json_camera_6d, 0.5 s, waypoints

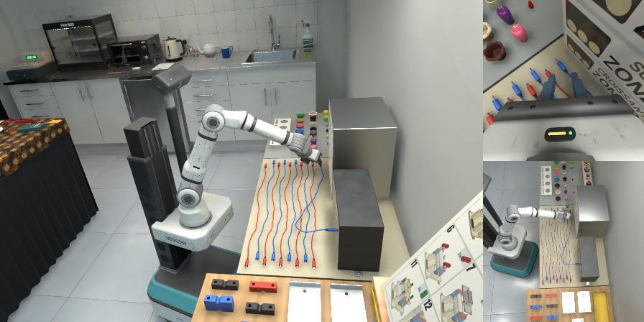R 361 1 1685, 54 36 76, 72 28 -64, 32. Base. Camera 909, -11 -87 -49
{"arm": {"position": [0.361, 0.001, 1.685], "rotation": [0.439, -0.892, 0.104, 0.716, 0.278, -0.641], "gripper": 0.032}, "base": [0.000, 0.000, 0.000]}

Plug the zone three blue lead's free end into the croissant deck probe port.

{"arm": {"position": [0.376, -0.006, 1.710], "rotation": [0.407, -0.905, 0.123, 0.748, 0.253, -0.613], "gripper": 0.032}, "base": [0.000, 0.000, 0.000]}
